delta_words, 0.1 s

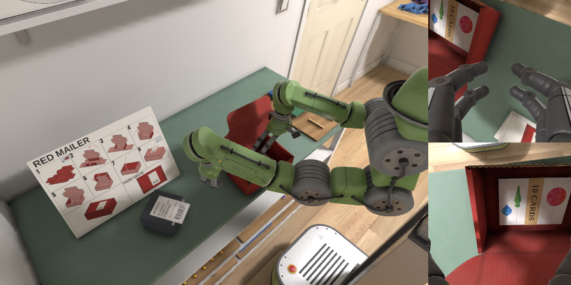R 235 800 731, -1 100 0, -81 -1 -59, 126, tips 18 -101 127, 18 102 129, -18 100 130, -18 -100 130. L 13 769 569, 20 93 30, -48 36 -80, 29, tips 18 22 147, 18 -23 147, -18 -22 146, -18 23 147. Base. Camera 1703, 0 73 68, 100 0 0

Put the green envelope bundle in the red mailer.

R right 41 away 30 tipaway 0t500499499i500501499m500501498r500499498 L right 0 tipaway 0 close 1t500499500i500500500m500499500r500500500 B500500500
